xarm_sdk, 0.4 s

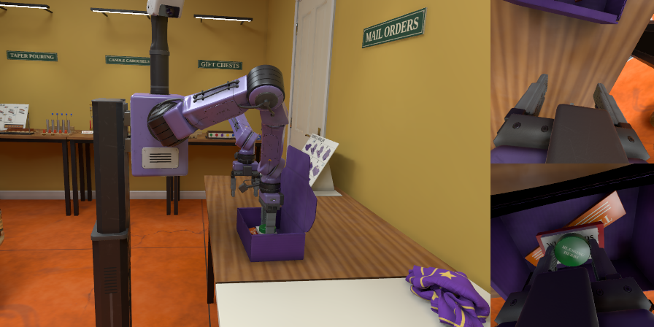R 391 -185 860, -1 0 -100, -7 -100 0, 55. L 369 47 912, -1 0 -100, -100 7 1, 78. Base. Camera 3 -1314 1306, 25 95 -19, 97 -25 4
right.set_servo_cartesian([391.3, -184.8, 860.3, 180.0, 0.3, -4.2])
right.set_gripper_position(501)
left.set_servo_cartesian([369.2, 47.0, 912.5, 179.5, 0.2, -94.1])
left.set_gripper_position(708)
base.move(0.0, 0.0, 0.0)

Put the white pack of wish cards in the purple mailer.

right.set_servo_cartesian([386.8, -184.8, 885.5, 180.0, 0.3, -4.2])
right.set_gripper_position(700)
left.set_servo_cartesian([368.0, 2.6, 981.4, 179.6, -2.3, -94.0])
left.set_gripper_position(409)
base.move(-0.1, 0.0, 0.0)
